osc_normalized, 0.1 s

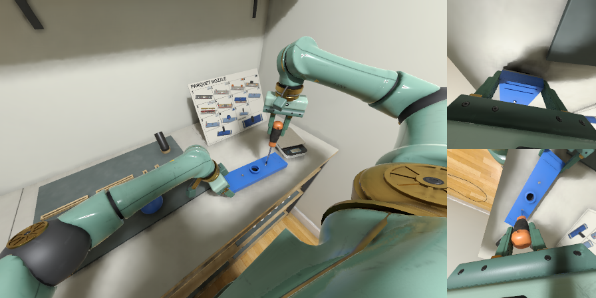R 369 -430 217, -2 1 -100, 81 59 -1, 31. L 400 -241 27, -7 -43 -90, 99 -15 0, 79. Base. Head -37 44. Camera 154 -49 521, 57 -43 -70, -60 -80 0

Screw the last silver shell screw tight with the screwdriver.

[0.000, 0.000, 0.000, 0.000, -0.001, 0.328, 0.60, 0.000, 0.000, 0.000, 0.000, 0.000, 0.000, -0.26, 0.000, 0.000, 0.000, 0.000, 0.000]
